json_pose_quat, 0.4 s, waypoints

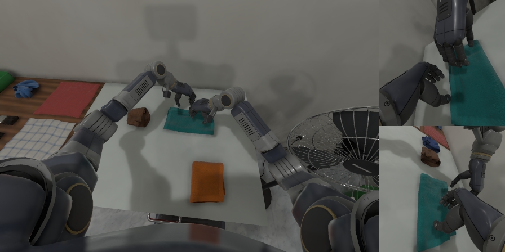R 512 -4 870, 1 2 -100, 52 85 2, 49, tips 15 15 124, 21 79 125, 5 79 125, -13 78 122, -28 81 110. L 605 73 870, 1 1 -100, -30 96 0, 48, tips 15 -15 125, 21 -78 126, 4 -78 125, -13 -79 122, -28 -80 109. Base. Head 5 57. Camera 104 6 1431, 54 5 -84, 9 -100 0
{"right": {"position": [0.512, -0.004, 0.870], "rotation": [0.002, 0.272, 0.962, 0.009], "gripper": 0.049, "thumb": [0.015, 0.015, 0.124], "index": [0.021, 0.079, 0.125], "middle": [0.005, 0.079, 0.125], "ring": [-0.013, 0.078, 0.122], "little": [-0.028, 0.081, 0.110]}, "left": {"position": [0.605, 0.073, 0.870], "rotation": [0.005, -0.149, 0.989, 0.003], "gripper": 0.048, "thumb": [0.015, -0.015, 0.125], "index": [0.021, -0.078, 0.126], "middle": [0.004, -0.078, 0.125], "ring": [-0.013, -0.079, 0.122], "little": [-0.028, -0.080, 0.109]}, "base": [0.000, 0.000, 0.000], "head": [0.086, 0.994]}

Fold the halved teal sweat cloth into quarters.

{"right": {"position": [0.494, 0.030, 0.857], "rotation": [0.008, 0.038, 0.999, 0.010], "gripper": 0.048, "ring": [-0.013, 0.078, 0.121]}, "left": {"position": [0.595, 0.046, 0.855], "rotation": [0.015, -0.023, 1.000, -0.008], "little": [-0.028, -0.081, 0.109]}}
